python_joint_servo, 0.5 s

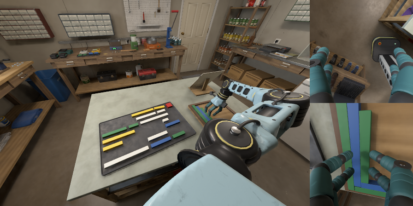R joints 88 116 -110 67 112 -75 65, 158 -693 75, 11 19 -97, -49 -84 -23, 28, tips 19 -22 131, 19 22 131, -19 22 131, -19 -22 131. L joints 71 82 -46 107 -85 115 -64, 393 410 304, 0 0 -100, 0 -100 0, 112, tips 19 66 131, 19 -66 131, -19 -66 131, -19 66 131. Torso joints 727. Base. Head -47 42. Camera 108 -62 614, 50 -55 -67, -73 -68 0
right.servo_j([1.542, 2.026, -1.926, 1.164, 1.961, -1.313, 1.141])
right.gripper.move(0.028)
right.move_thumb(0.019, -0.022, 0.131)
right.move_index(0.019, 0.022, 0.131)
right.move_middle(-0.019, 0.022, 0.131)
right.move_ring(-0.019, -0.022, 0.131)
left.servo_j([1.246, 1.430, -0.811, 1.874, -1.477, 2.003, -1.123])
left.gripper.move(0.112)
left.move_thumb(0.019, 0.066, 0.131)
left.move_index(0.019, -0.066, 0.131)
left.move_middle(-0.019, -0.066, 0.131)
left.move_ring(-0.019, 0.066, 0.131)
torso.move(0.727)
base.move(0.000, 0.000, 0.000)
head.move(-0.825, 0.733)

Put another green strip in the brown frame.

right.servo_j([1.532, 2.032, -1.902, 1.169, 1.955, -1.331, 1.145])
right.move_index(0.019, 0.021, 0.131)
right.move_ring(-0.019, -0.021, 0.131)
base.move(0.000, 0.000, 0.002)
